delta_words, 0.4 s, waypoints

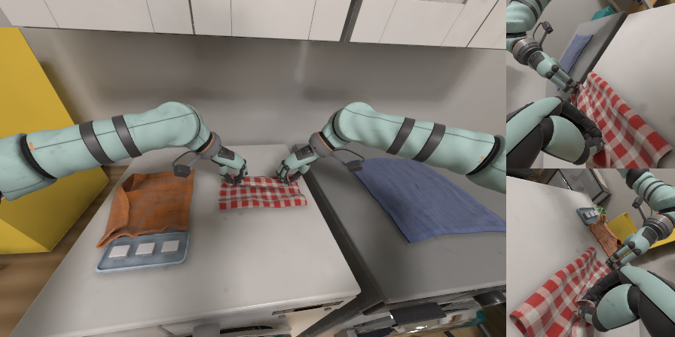R 116 322 347, -2 99 17, -99 0 -12, 0, tips 13 37 102, 17 50 104, 4 48 104. L -41 321 337, -3 98 17, -99 0 -14, 0, tips 14 -36 102, 18 -47 105, 4 -47 105. Base. Head -8 22. Camera 473, 3 63 77, 100 -4 0

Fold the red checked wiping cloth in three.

R right 1 down 14 near 21 tipnear 5 tipright 1t501509496i500493498m500498499 L right 2 down 14 near 21 tipnear 5 tipright 1t500491497i499510496m500503499 B500500500
